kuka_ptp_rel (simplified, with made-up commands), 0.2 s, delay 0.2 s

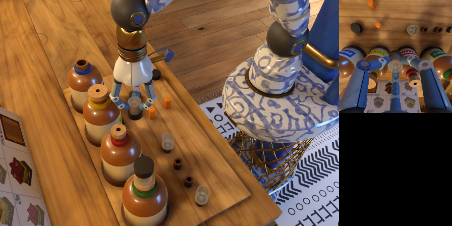R joints 8 20 6 97 -2 61 -62, 534 -21 193, 1 0 -100, 49 87 1, 28, tips 0 -21 146, 19 10 146, -20 12 146. Torso joints 524. Base. Camera 718 446 744, -34 -55 -76, -88 47 5

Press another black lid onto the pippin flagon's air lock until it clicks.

PTP_REL {A1 -1.91, A2 3.47, A3 1.07, A4 -8.78, A5 -0.89, A6 5.36, A7 -0.62}
GRIP(13.1)
SET_middle({middle_x -0.9, middle_y -1.4, middle_z 0.1})
